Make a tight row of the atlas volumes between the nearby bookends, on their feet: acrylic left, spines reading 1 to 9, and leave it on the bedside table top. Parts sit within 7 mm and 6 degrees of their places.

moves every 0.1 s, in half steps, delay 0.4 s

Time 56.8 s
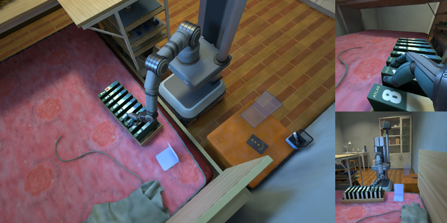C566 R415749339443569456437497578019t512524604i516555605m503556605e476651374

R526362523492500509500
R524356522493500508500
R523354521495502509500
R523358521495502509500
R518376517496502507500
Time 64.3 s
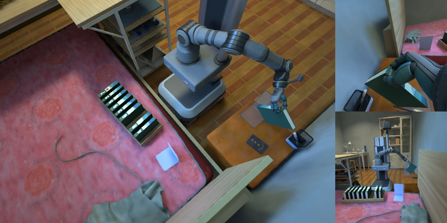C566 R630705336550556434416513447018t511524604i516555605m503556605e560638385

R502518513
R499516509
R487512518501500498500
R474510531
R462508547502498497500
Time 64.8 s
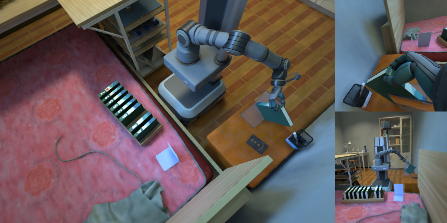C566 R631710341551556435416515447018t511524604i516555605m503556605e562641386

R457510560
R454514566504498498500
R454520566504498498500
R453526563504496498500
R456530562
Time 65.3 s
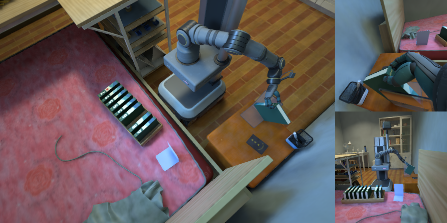C566 R626713348552555435417517447019t511524604i516554605m503556605e561638386

R461532558504496498500
R467532550503496499500
R479522532
hold
R495502504
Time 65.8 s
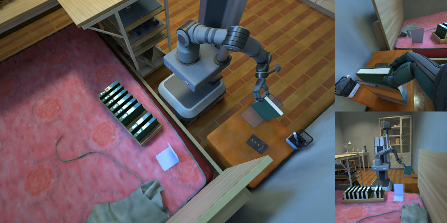C566 R617718361555555437419519445019t512524604i516554605m503556605e560635387

R497500501
hold
hold
R496498500501496498500t502513496i500492497m501495498
R494498499501492498500t501500500i500499500m500499500
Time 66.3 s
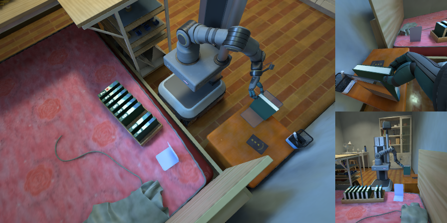C566 R615721365556556438419519444019t512524604i516554605m503556605e561636387

R491498499501490498500t500499500i500501500m500501500
R489498498500488496500t500499500i500502500m500502500
R490494501501478494500t500499500i500502500m500503500
R489490503501464491500t500498500i500503500m500503500
R490488505501456491500
R489488507499452490500t500498500i500501500m500501500
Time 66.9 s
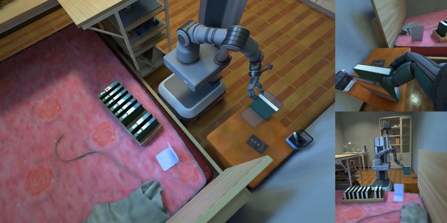C566 R614721365559555442422520440023t512521604i517556605m503557605e559634386

R492488509501458491500
R498490511500468493500t501499500i501500500m500499500
R507492516500480496500
R515494518
R515488518
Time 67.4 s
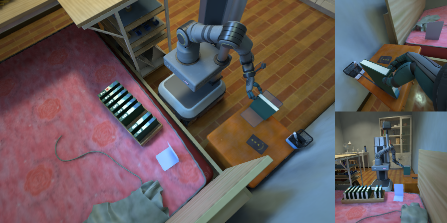C566 R613719366577551461444524421028t512519604i517559605m503560606e552627385

R509480517
R493460512
R475446503500502500500
R453448481502508501500
R435462456502514504500
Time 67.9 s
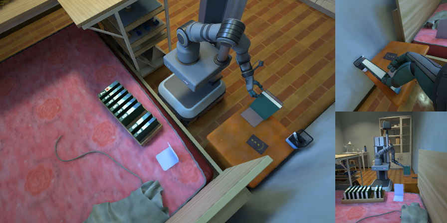C566 R615717370581550468451525416028t513519604i518559605m503559605e552625385

R421484429502522504500
R411498412501526505500
R401508404501530505500
R398508402503530507500
R393510406503530507500
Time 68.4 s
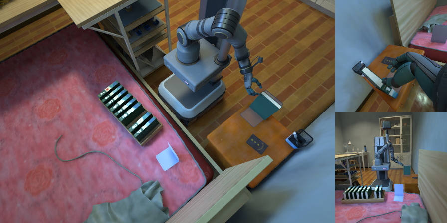C566 R606709365578551464446526420028t513519604i518559605m503559605e543616387

R392510407503530507500
R388512414503530507500
R384512417503530507500
R379510425502532508500
R376510430500532507500
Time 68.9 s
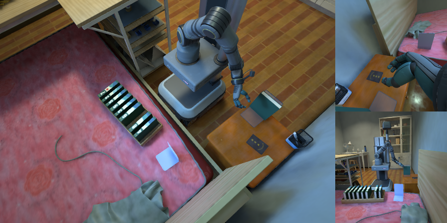C566 R585711344566555449429524434028t513519604i518559605m503559605e533613385

R374510438501530505500
R370512445501530505500
R367512453503530507500
R365514461503530507500
R363512467503530507500
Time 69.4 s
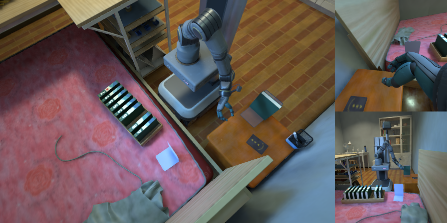C566 R559714328551559437415521451028t513519604i518559605m503559605e525613382

R362512473503530507500
R361512482503530507500
R359512490503530507500
R359512497503530507500
R358512504503530507500
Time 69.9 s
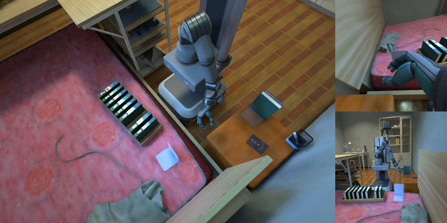C566 R531717319534562430406518471028t513519604i518559605m503559605e516613381

R358512511501530505500
R360514519501530505500
R362514527503530507500
R363514534503530507500
R366514541502530508500
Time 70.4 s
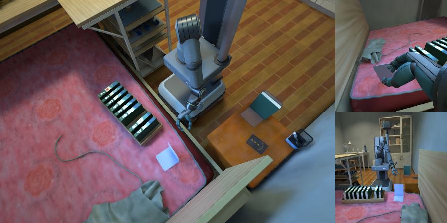C566 R501720318516565426401514492028t513519604i518559605m503559605e508614380

R366512548502530508500
R369512555503528507500
R371514560503528507500
R375514565501528505500
R378514571503530507500
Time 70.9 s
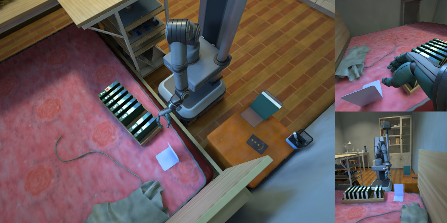C566 R472723325496566425401510513028t513519604i518559605m503559605e499616380

R382514576503530507500
R383514579503530507500
R385514583503528507500
R387514584501528505500
R388514587503528507500
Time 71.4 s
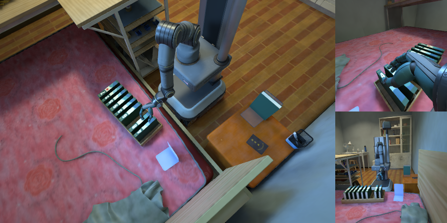C566 R445726338478567429406505533028t513519604i518559605m503559605e490619381

R388514587503528507500
R388514587503528507500e457530509
R389514588501528505500e458532512
R388514589501526505500
R388514589501526505500
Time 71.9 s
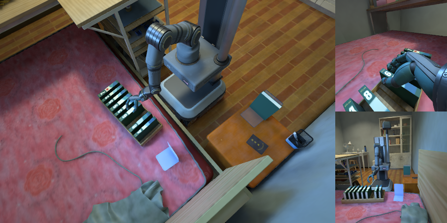C566 R421729356462567437414500552028t513519604i518559605m503559605e480624383

R388512589503524507500
R389514588504524505500
R391514584502522504500
R396522573502520504500
R409536546501516503500
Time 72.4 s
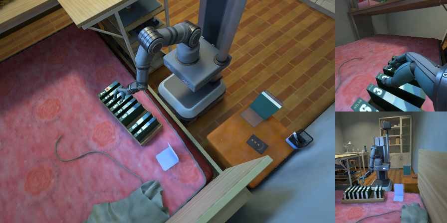C566 R397732374448566446426496567028t513519604i518559605m503559605e470631387

R425554516501510503500
R448556494
R464548486
R482528487
hold
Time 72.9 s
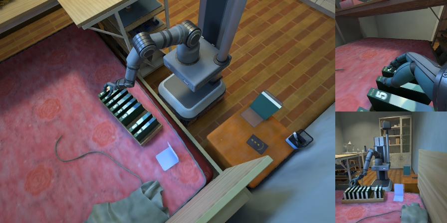C566 R376738387440566454435494576028t513519604i518559605m503559605e461643391

hold
hold
hold
hold
hold
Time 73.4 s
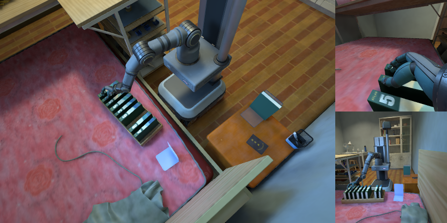C566 R371744385439565455436493576028t513519604i518559605m503559605e459652391

R500500500
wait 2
R494510494t500499500i500501500m501501500
R488520488
R485532486m500501500
R487536487
R491536492
R496532495
hold
R500510500
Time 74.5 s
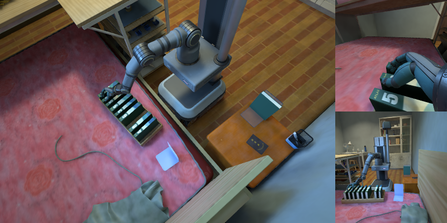C566 R369748384439565455436493576029t512518604i518560605m503560606e459657390

hold
hold
hold
R500500500498504499500t500503500i500498500m500497500
R500500500498508499500t500505500i500496500m500495500
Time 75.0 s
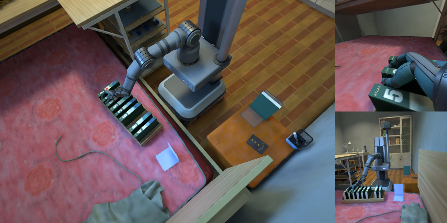C566 R369753383439565455436493576029t513518604i518560605m503560605e459662391

R500500500498510499500i500496500m500495500
R500500500498508499500t500504500i500496500m500494500
R500500500497504498500t500504500i500496500m500500499
R500500500497500498500t500499500i500496500
R499500502497498498500t500501500i500499500m500497499
R499498502497496498500t501511497i500494498m500493499
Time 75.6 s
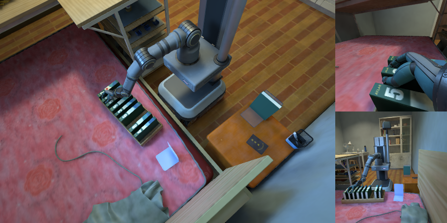C566 R369753383438565457439494579021t513523604i518556605m503556606e459662390

R502492504t502521493i500488496m500491498
R508482507496496500500t503527489i499484494m501490496
R518458517495498504500i499485494e505452496
R528432526493500508500t503526490i499485494m501489496e506424501
R535410530492500509500i500484494e510404506
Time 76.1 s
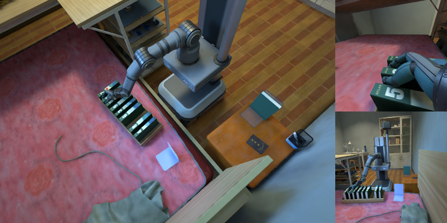C566 R368753383439565455439497579018t513523604i518553605m503554606e458661391

R535396530492500509500e516394512
R531380526493500508500e526388515
R529366522494500506500e538380518
R525356520
R523352521498500503500
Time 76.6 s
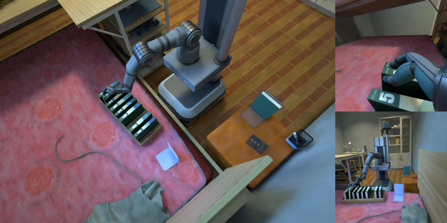C566 R373742387437561452438498579017t512524604i518553605m504554606e460646392

R520356521
R519364519499500502500t505526489i498485494
R517390515499500502500
R513420510
R506456506
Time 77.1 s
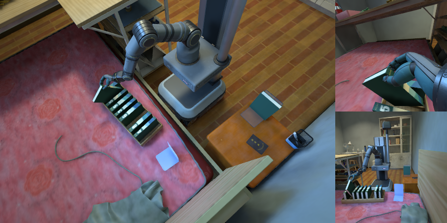C566 R379714392435557450438498579017t512524604i519553605m504554606e469622397

R501478503
hold
hold
hold
hold
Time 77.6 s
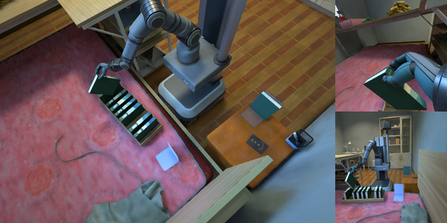C566 R382696394434556450438498579016t513524604i518553605m504554606e478611402

R511494490500498500500
R525488478500494500500
R547476453500490500500
R568468433499486497500
R583460417499482497500
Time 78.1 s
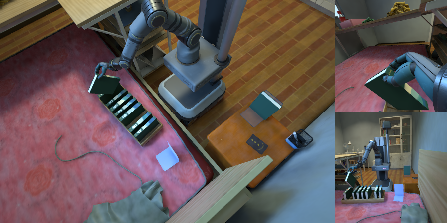C566 R382696394434556450438498579016t513524604i518553605m504554606e478611402

R592458408499480497500
R596458406499478497500
R597462404499476497500
R597464404499476497500
R598468403499476497500
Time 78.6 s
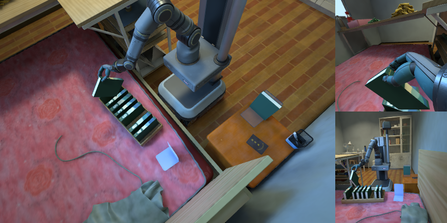C566 R394690382439557444432499573016t513524604i518553605m504554606e489604404

R600470404499476497500
R601474405500474496500
R602474407500474496500
R604476408500474496500
R607478410499474497500
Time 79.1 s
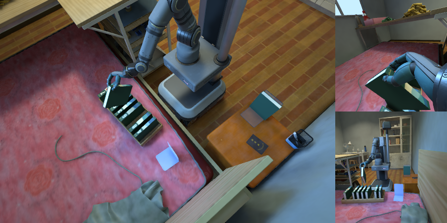C566 R415683362450557435421500561016t513524604i518553605m504554606e501598409

R610480414499472497500
R614482419499472497500
R615484424499472497500
R620486432499474497500t505526489m499489494
R624488437500474496500
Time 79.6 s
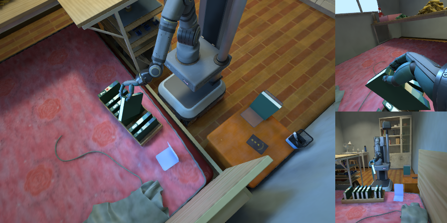C566 R437678342464558427411502545016t513524604i518553605m504554606e507596412

R629492444500474496500
R629494452500472496500
R633496461499472497500m501491496
R634498466499472497500
R636500475500472496500
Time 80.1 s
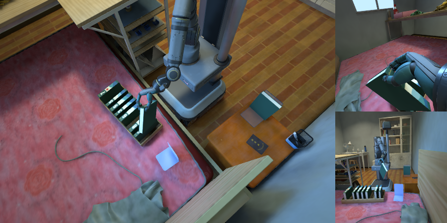C566 R463676327480559422404504527016t514524604i517553605m502553605e511596413

R637502482500472496500
R636504491500472496500
R638508496500472496500
R639510502500474496500
R639512506500474496500
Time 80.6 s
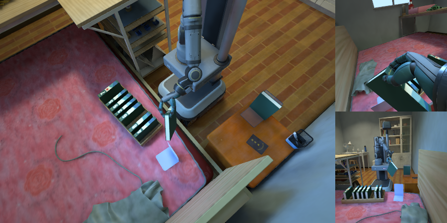C566 R492676319497559419400505508016t514524604i517553605m503553605e515596414

R638514511500474496500t503526489
R636516514500474496500
R637518517500474496500
R636518518499474497500
R637520521499476497500e537514466
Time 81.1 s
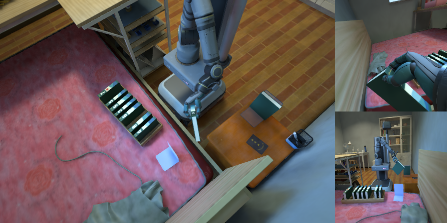C566 R521678319513559420401508489016t514524604i517553605m503553605e518596411

R637522521500476496500e540518464
R636524523500478496500e544522461
R634524525500478496500e545528459
R633524526499480497500
R634526529499480497500
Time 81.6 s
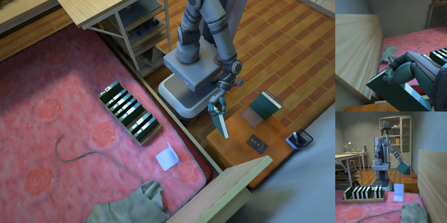C566 R551682323528558424405509472016t513524604i517553605m503553605e524599404

R634528529499480497500
R633530531500482496500
R632532528502484497500
R629534526501484498500
R623540516501488498500
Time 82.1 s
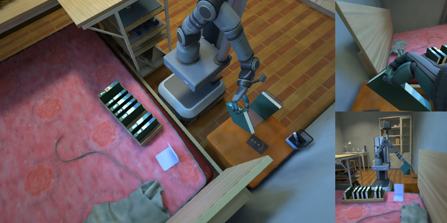C566 R580688328540558429410511458016t513524604i517553605m503553605e535606396

R617546507499490497500t503526489
R606548498
R591546492
R568536492
R545524492
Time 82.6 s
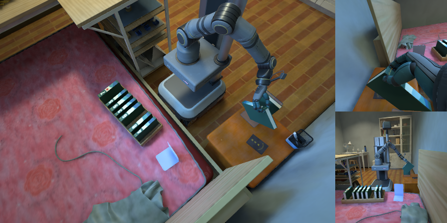C566 R608696333548558434415512449016t513524604i517553605m503553605e550619389

R521510496
hold
hold
R498496499
hold
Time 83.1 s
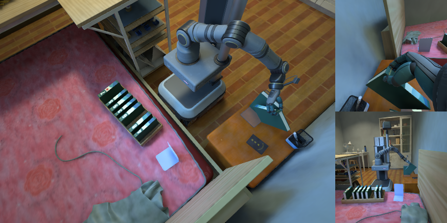C566 R625705332549557435416513447016t512525604i517553605m502554605e560632388

hold
R504502505501500498500
R510508511502500497500
R516516516504500493500
R518518517504500493500
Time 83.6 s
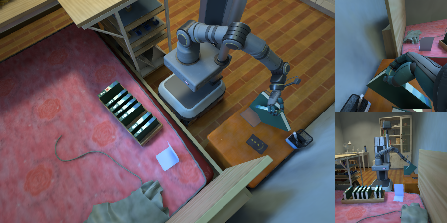C566 R625705332550557435416513447016t511525604i517553605m502554605e560633388

R515518514504500493500
R510518511
R506516506
R500516507t507526489m501489496
R488510516501500498500
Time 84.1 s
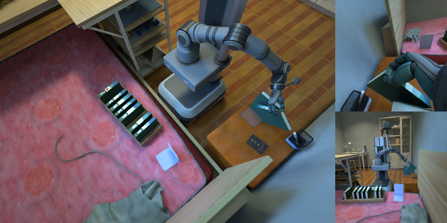C566 R628708334551557436417516447016t511525604i517553605m503554605e562635389

R474506531
R462502545
R455504555504498498500
R452510560
R454514561504498498500
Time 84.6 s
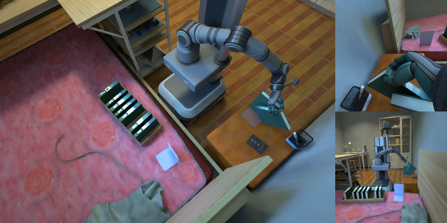C566 R629712336552556436417518447016t511525604i518553605m503555606e562636389

R456518562
R456522562502498497500
R459526561504496498500e502486515
R460530560504496498500
R465530551503496499500
